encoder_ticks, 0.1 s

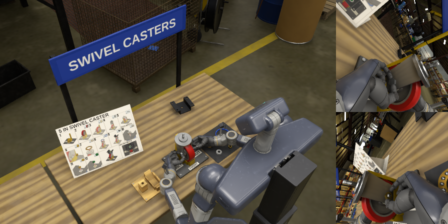R joints 93 28 -114 92 109 -35 16, 449 -45 77, 1 100 0, 94 0 -34, 12, tips 15 28 124, 15 67 125, 6 43 74, -10 40 66, -21 39 59. L joints 94 23 -113 90 108 -36 11, 449 31 76, 0 -100 0, -96 0 27, 7, tips 18 -31 107, 19 -61 108, 6 -45 63, -10 -43 56, -22 -42 51. Torso joints 573. Base. Camera -301 733 1472, 54 -44 -72, -63 -77 -1
3103,2367,755,3092,3291,1655,2232,12,15,28,124,15,67,125,6,43,74,-10,40,66,-21,39,59,3121,2315,758,3076,3275,1634,2168,7,18,-31,107,19,-61,108,6,-45,63,-10,-43,56,-22,-42,51,573,0,0,2048

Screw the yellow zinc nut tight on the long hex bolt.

3180,2287,748,3048,3353,1586,1995,7,15,32,124,15,63,125,6,43,75,-10,40,66,-21,39,59,3119,2316,759,3077,3273,1635,2171,0,18,-36,104,19,-54,104,6,-45,63,-11,-42,57,-22,-42,51,572,0,0,2048
